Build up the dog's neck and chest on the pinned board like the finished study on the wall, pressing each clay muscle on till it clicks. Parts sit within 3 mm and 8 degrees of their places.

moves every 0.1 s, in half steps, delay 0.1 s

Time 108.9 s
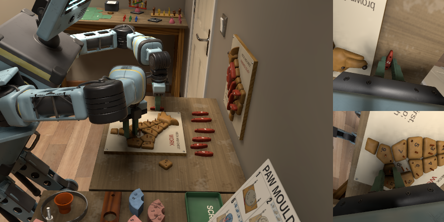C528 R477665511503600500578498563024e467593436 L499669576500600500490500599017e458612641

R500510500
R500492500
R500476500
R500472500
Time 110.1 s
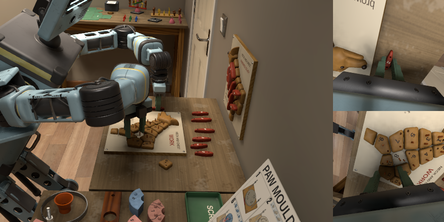C528 R482661505501600500577499564051e464592431 L500669576500600500490500599017e458612641

R585496412500496500500
R575496420500496500500
R564496433498496501500
R545498456
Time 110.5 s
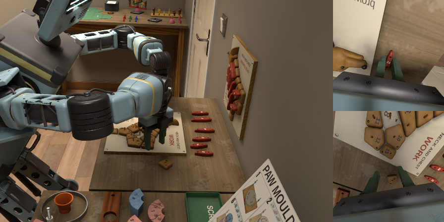C528 R500660487500600500575500566051e460596421 L500669576500600500490500599017e458612641

R526498474
R513500488
hold
R500500500
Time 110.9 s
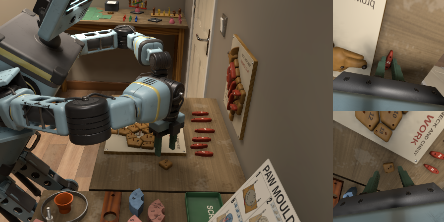C528 R507659480500600499574501567051e459597420 L500669576500600500490500599017e458612641

hold
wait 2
R500512500
R498526501500498500500
R498538501
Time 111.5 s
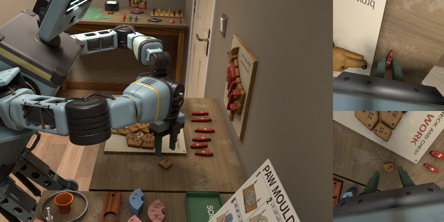C528 R507660480500600499574500567051e459597420 L500669576500600500490500599017e458612641

R500544500e502510499
R500538500e502510499
R500524500e502510499
hold
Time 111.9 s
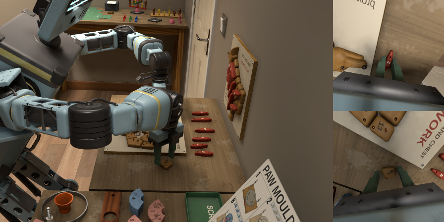C528 R507669480500600499573501568051e460600420 L500669576500600500490500599017e458612641

R502504499
hold
R500500500
R500500500500500500460
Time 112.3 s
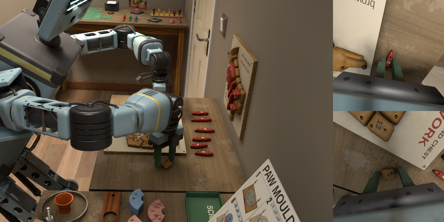C528 R507670480500600499573501568051e460601420 L500669576500600500490500599017e458612641

R500500500500500500460
R500500500500500500460
R500500500500500500490
R500496500500500500490
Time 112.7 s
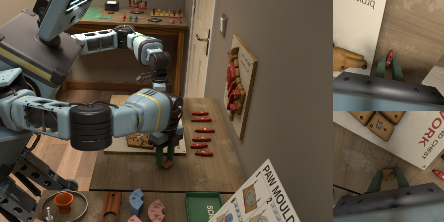C528 R507670480500600499573501568037e460601420 L500669576500600500490500599017e458612641

R500482500500500500490
R500466500500496500500
R499456503502482499500
R494454507500464500500
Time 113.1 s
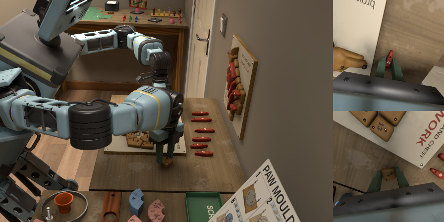C528 R507666480500600499573500569037e460600420 L500669576500600500490500599017e458612641

R485456521500450500500
R475460538500442500500e503478514
R468474550500438500500e508480520
R463492554498436501500e514492524
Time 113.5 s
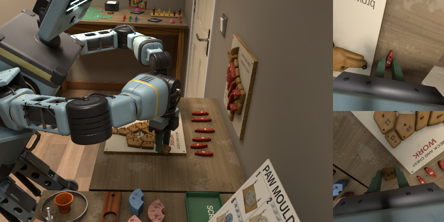C528 R504657484500600500544500590037e460596421 L500669576500600500490500599017e458612641

R462502556500436500500e518500527
R462504556500438500500e518502529
R462504556500438500500e517498532
R460502557500436500500
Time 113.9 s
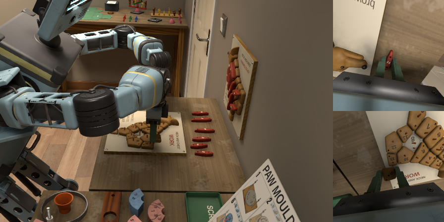C528 R496656497501600499497501600037e463595427 L500669576500600500490500599017e458612641

R462502556500438500500
R463502554501440502500
R468502548501446502500
R473502539500456500500e512498530
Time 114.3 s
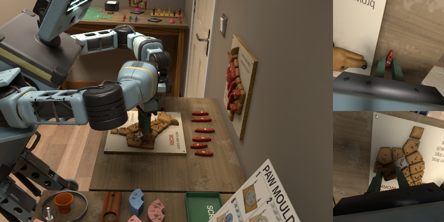C528 R487656509500600499451501587037e467595435 L500669576500600500490500599017e458612641

R482502529502470499500e507494523
R490502517502482499500e503496514
R494504507500492500500e504504509
R499506503
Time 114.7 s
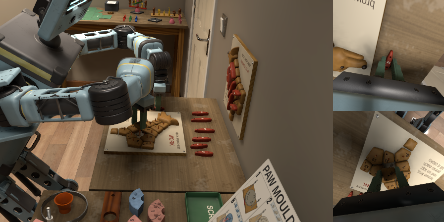C528 R483657516501600499431501572037e469595440 L500669576500600500490500599017e458612641

R500506500
R500506500
hold
hold
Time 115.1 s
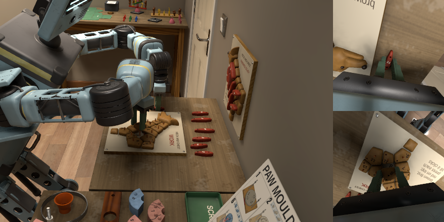C528 R483658516501600499430501572037e470596440 L500669576500600500490500599017e458612641

R500500500
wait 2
R500504500500498500500
R502506499
R502508499
R500510500
